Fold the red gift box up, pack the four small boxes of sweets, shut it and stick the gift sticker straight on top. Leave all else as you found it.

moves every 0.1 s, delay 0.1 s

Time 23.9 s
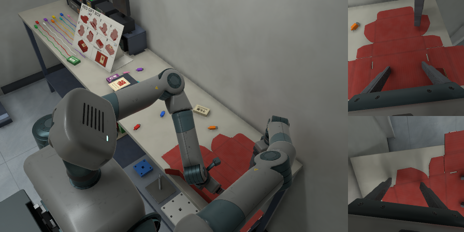C547 R602783437496600495408495461099e575683367 L548785417538586535567500426109e496676455

R496511497
R496515496
R496513496501500500500
R494508495
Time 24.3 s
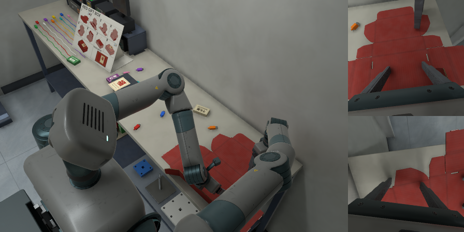C547 R601786437496600495408495461099e574685367 L548785417538586535567500426109e496676455

R492504493500500500497
R492503492
R493501494
R495497495500500502497
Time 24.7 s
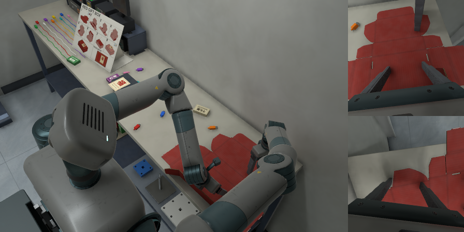C547 R600787436498600497408497460097e577683365 L548785417538586535567500426109e496676455

R496493496502500503500
R496490496505500504500
R496488496507500505500
R495486497510501506500
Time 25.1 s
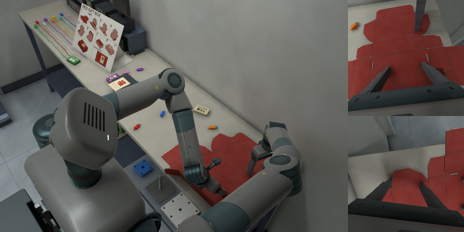C547 R600785435496600500408497460096e580680361 L548785416538586534567500426109e496676455

R495485497512501506500
R494482496515501506500e525486462
R492479494517500506500
R490477493519500506500
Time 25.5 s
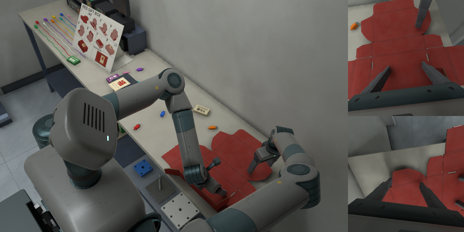C547 R599780435491598515408498460096e589676350 L548785416538586534567500426109e496676455

R487477491520500507500
R485476489521500508500
R483477488519500509500
R486484490513500508500
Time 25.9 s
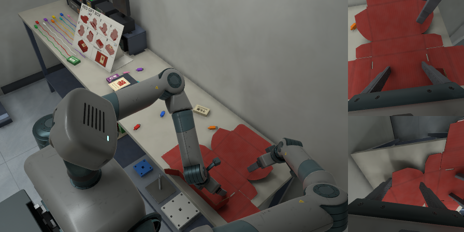C547 R597771432484590542408502461097e599672326 L547785416538586534567500426109e496676455

R489493494
R492500497
L500511502
hold
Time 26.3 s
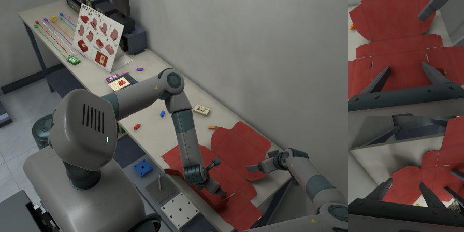C547 R595767430481585550408502461097e600674321 L547785416538586534567500426109e496676456

hold
hold
hold
hold
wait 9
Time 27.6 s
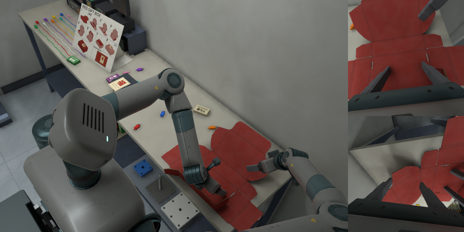C547 R595767430481585550408502461096e600673321 L547785416538586534567500426109e496676455

hold
hold
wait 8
R492494496503500512500
R487486493508500521500
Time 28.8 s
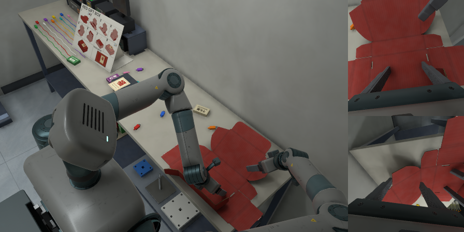C547 R595767430479584550408500461097e601675320 L547785416538586534567500426109e496676455

R475484489513500524500
R463486488516501521500
R456488490517498516500
R456488494517494512476
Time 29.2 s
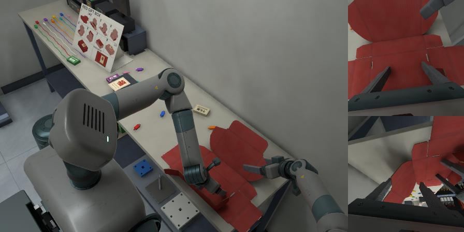C547 R587762427462569562409485461096e601684308 L547785416538586534567500426109e496676456

R466487496517487507500
R477486496516481502460
R487484495513479499467
R492482495510481499469
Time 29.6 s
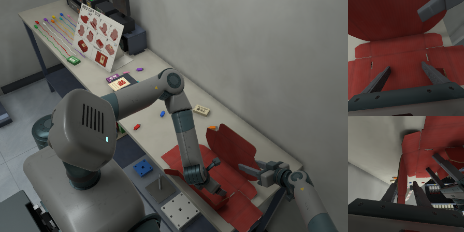C547 R577757425446553566419490442040e599698300 L547785416538586534567500426109e496676456

R497479498506487499500
R499477501502493500491
R497476498499498501500
R491476493497500503497
